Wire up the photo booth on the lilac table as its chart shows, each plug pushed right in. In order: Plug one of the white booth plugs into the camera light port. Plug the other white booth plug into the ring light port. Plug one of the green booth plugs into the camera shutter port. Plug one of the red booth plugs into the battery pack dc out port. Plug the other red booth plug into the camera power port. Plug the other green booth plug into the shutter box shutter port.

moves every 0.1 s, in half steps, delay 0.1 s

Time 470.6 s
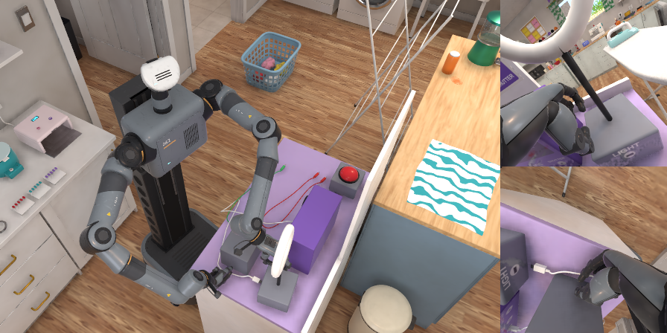C551 R486882427567524570475596492000t520540623i525565625m506544575r487540567e388798414 L533862422518597484407522528016t517477607i526432609m506456575r487460567e523781515

R518502525
R519502532
R527502546
R536504562501496501500t500497501e528506498 L505500506
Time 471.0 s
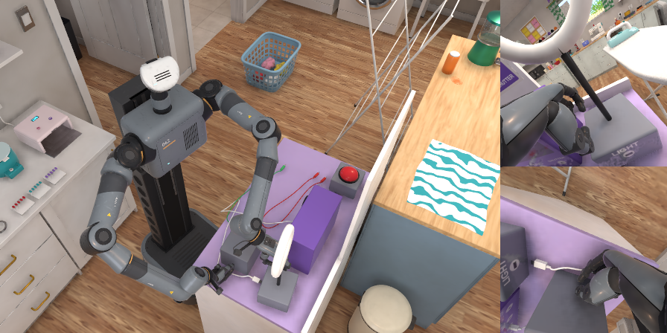C551 R488882430568524569475596492000t520541623i525565625m506544575r487540567e389798414 L532862422518597484407522528016t517476607i526432609m506456575r487460567e523781514

R543504572t498494502e535504497 L511500509
R547504579t495488504e541506497
R545504576t491482505 L510500510
R536500567t489476505
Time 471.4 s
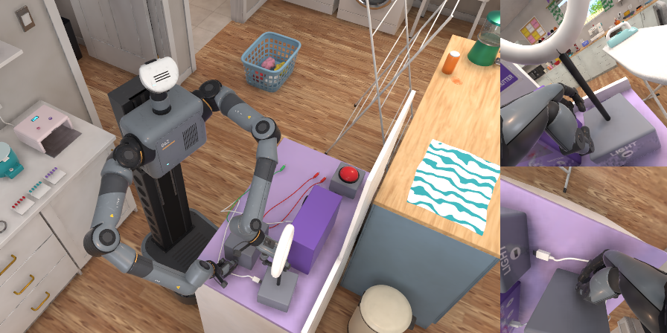C551 R493882437568524570475596492000t522547621i525565625m506544575r487540567e393798414 L532862422518597484407522529016t517476607i526432609m506456575r487460567e523781514

R500498503500500500500t489475504 L501498504 B500500500
L496498501
R501496504500500500500t493481502 L497498500
Rt495483501
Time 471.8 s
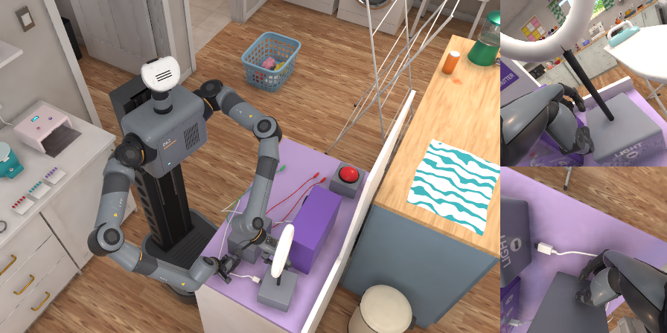C551 R495883440567524570474596492004t515534624i525565625m506544575r487540567e394798414 L534862423518597484407522528016t517476607i526432609m506456575r487460567e523781515

Rt495482501 L500500503
R504496510t495480500
R503496509t495479500
R504496507t495479499
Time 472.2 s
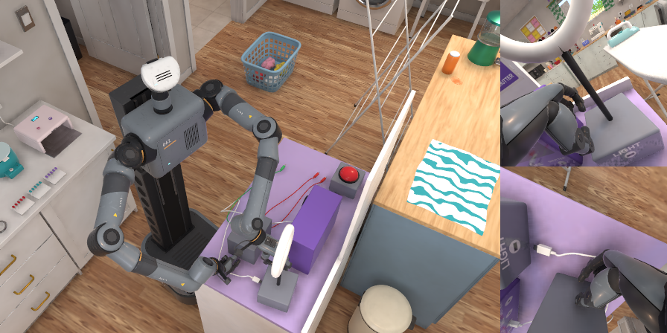C551 R494883439568524570474596492012t512527625i525565625m506544575r487540567e394798414 L533862422518597484407522528016t517476607i526432609m506456575r487460567e523781515

Rt495480499 L501498504
R507498507t496481499 L503498506
R507498507t496481498
R504498507t496481497
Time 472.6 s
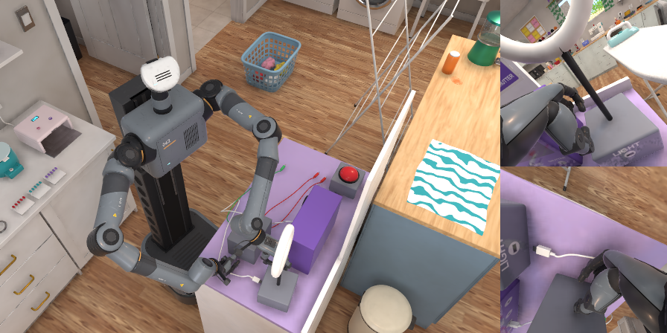C551 R494883438568524570474596492023t510515626i525565625m506544575r487540567e394799414 L533862422518597484407522528016t517476607i526432609m506456575r487460567e523780515

R504498507t496481496
R504498504t496482496
R504498504t497483496
Rt499490497i500501500 L501500501
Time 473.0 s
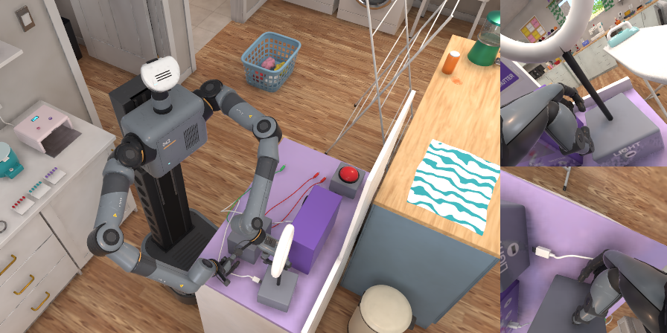C551 R494884438568524570474596492039t507500624i525565625m506544575r487540567e394799414 L533862423518597484407522528016t517476607i526432609m506456575r487460567e523780515

R503498503t518502502i501515502m500500508r500500502
Rt552531501i504543496m500514534r500501519
Rt569561486i506559485m500559549r498530548
Rt553582464i506560476m500601522r494582543
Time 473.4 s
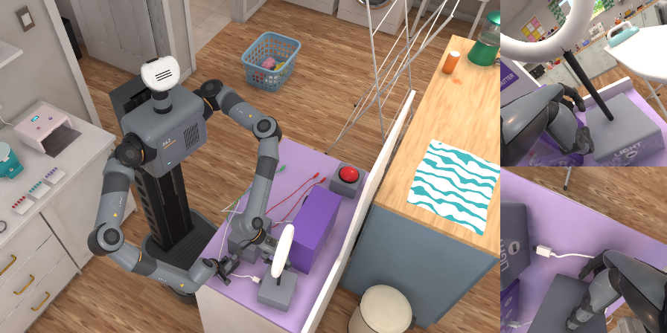C551 R494883439567523570475596492048t525497625i526578626m506544587r487540571e394799414 L533862423518597484407522528016t517476607i526432609m506456575r487460567e523781515

Rt508585452m500591496r491600511
R490528490t484560464i505544477r493576483
Rt482528483i504532482m500544478 L503508489
R503512489501500501500t489505500i501510496m500523489r498519489 L506510486 B500500500
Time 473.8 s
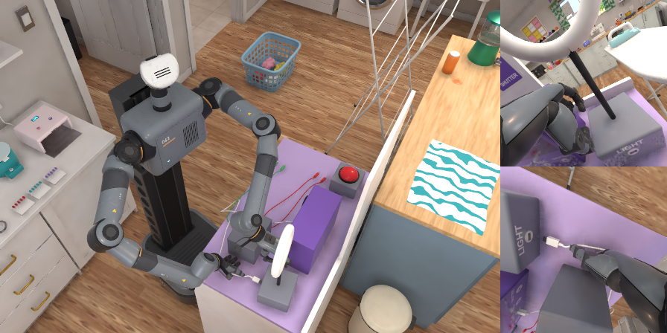C551 R497877441568522570476597492000t572593579i529609620m506610628r481615618e395797414 L533861425518597483407523528016t517476607i526432609m506456575r487460567e523780515

Rt493487510i499487506m500485498r500496500
R495524486t487473513i495451511m500438481r505443499 L504504493
Rt476460508i494439506m500429459r506420466
Rt468457497i495450499m500450451r505434448
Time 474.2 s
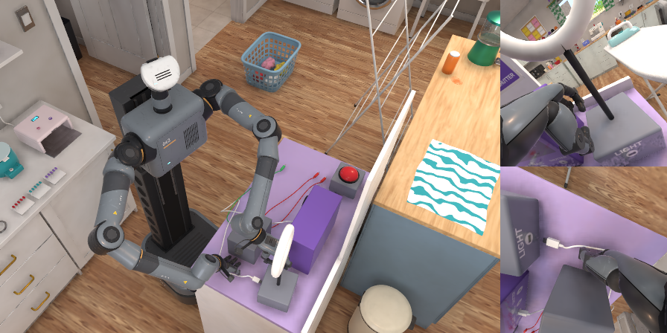C551 R497877440568522570474596494000t559594582i529607622m506608626r481615617e395797414 L533862423518597484407522528016t517476607i526432609m506456575r487460567e523781515

R498500504t474468493i498476496
R496504507t485484494
R494508505499500499500t491495493i500502501m500500496r500500495
R496510504t492496496i501510504
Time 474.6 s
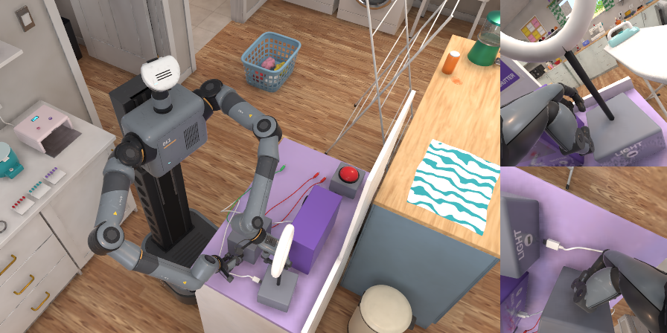C551 R497878440568522570476597493000t535549586i523539620m506544577r487540568e395797414 L533862423518597484407522528016t517476607i526432609m506456575r487460567e523780515

R497510503t492495495
R497510506t493495496 L500500500
R496508507497500500500t493495495
R494508508t494495495i501513505
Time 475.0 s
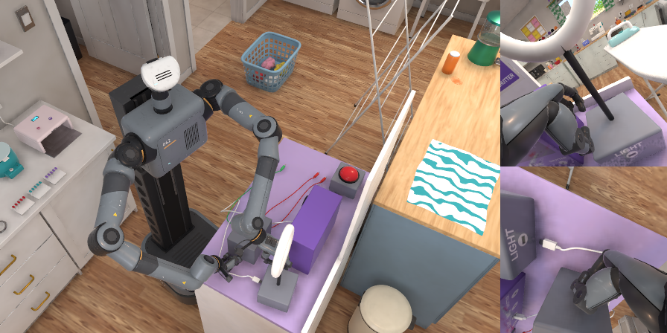C551 R496881441568522570476597493000t535548586i523536619m506544575r487540567e394798414 L534862423518597484407522528016t517476607i526432609m506456575r487460567e523780515

R494508505t494495495i501514506
R496510504t495494495i501515506
R497508506t495494495i501516507
R501504507t495493495
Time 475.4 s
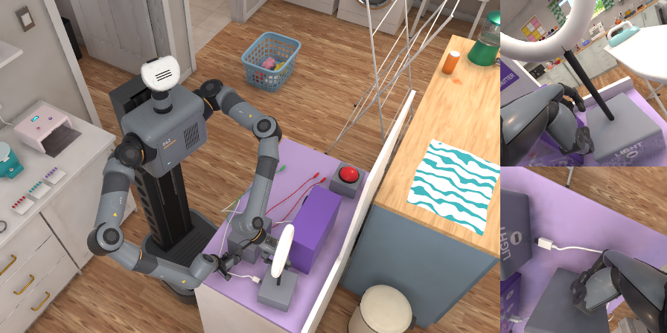C551 R495883442568523570476597491000t535546586i522535618m506544575r487540567e394799414 L534862423518597484407522528016t517476607i526432609m506456575r487460567e523781515

R504500510t495493495
R508498514t494493495i502519508
R509496519i502521509
R512496522i502523509
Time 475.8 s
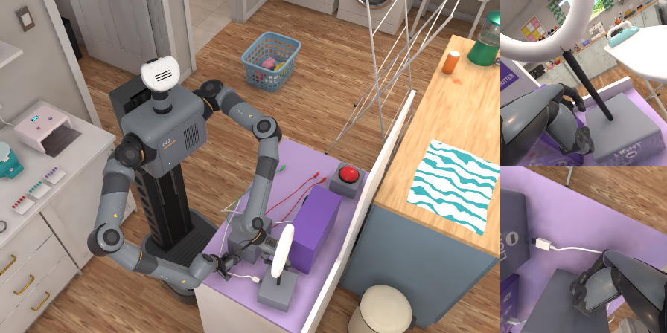C551 R495884442568523569476597491000t536545585i522533617m506544575r487540567e394799414 L533862423518597484407522528016t517476607i526432609m506456575r487460567e523781515

R513496526i502526510
R516498529t495494495i502527510
R519498532i502529510 L504500507
R519496532i503531510
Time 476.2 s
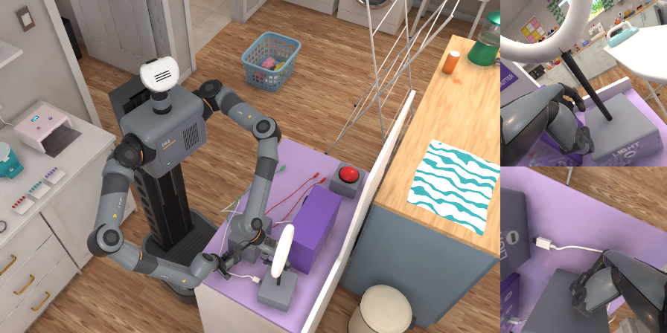C551 R495883443569523569476597492000t536544585i522534618m506544575r487540567e394800414 L533862422518597484407522528016t517476607i526432609m506456575r487460567e523781515

R517496533i503533511
R516498534t496496496i503533510
R501502504500500500500t498497498i503529507 B500500500
Rt499499498
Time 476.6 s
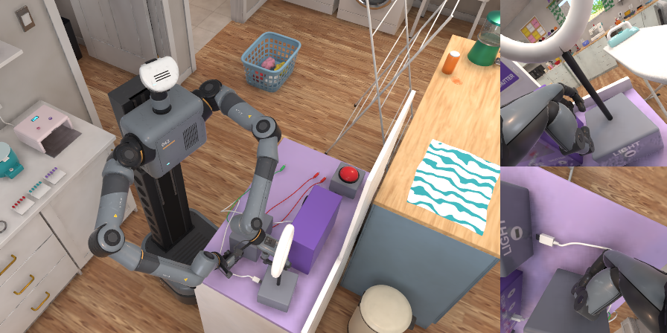C551 R497882444569523569477597492000t531541581i523543622m506544575r487540567e395799414 L533862423518597484407522528016t517476607i526432609m506456575r487460567e523780515

R504500502499500501500t498500498i500505501
Rt497501498i499494499 L499498499
Ri499492498
R500500500t498501499i499489498 L496500498
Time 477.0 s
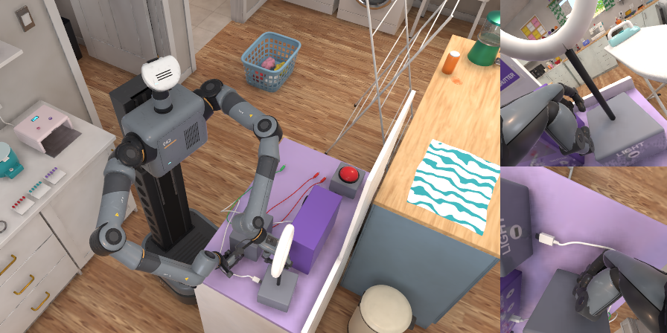C551 R497883445569523569476597491000t530541581i525563628m506544575r487540567e395800414 L534862424518597484407522528016t517476607i526432609m506456575r487460567e523780515

R499496501t498501499i499490497 L496496504499498501500
R494492497493498501500t498502499i499491497 L490482510497494506500
R492488494489496503500t497502499i499491497 L480466516495488510500
R490488493487496504500i500497499 L471454525495482513500
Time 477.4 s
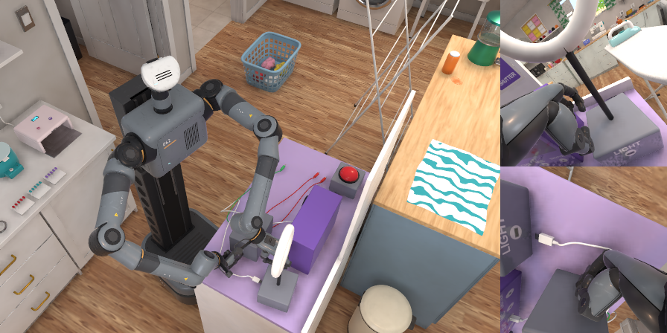C551 R496882444568525569476596489000t527542581i524550625m506544575r487540567e395798414 L532860424517597483406521526016t517476607i526432609m506456575r487460567e523780515

R490488493486496502500t498501499 L464446529494478514500
R492488491486494502500t498501500 L461438534491474517500
R490488493487494504500 L461434540492472518500
R489488494487496504500 L464436540492472518500
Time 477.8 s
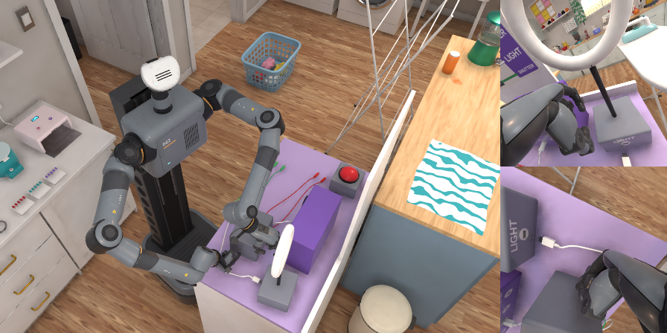C551 R494880442565533568475594479000t524544581i523547623m506544575r487540567e394793413 L524849429509597480401511509016t517476607i526432609m506456575r487460567e526773519

R490488493486496502500 L467444534490472518500
R490490493486494502500 L471450530488472517500
R490490493486496502500 L475456529490470515500
R490490493486496502500 L479460528490470515500
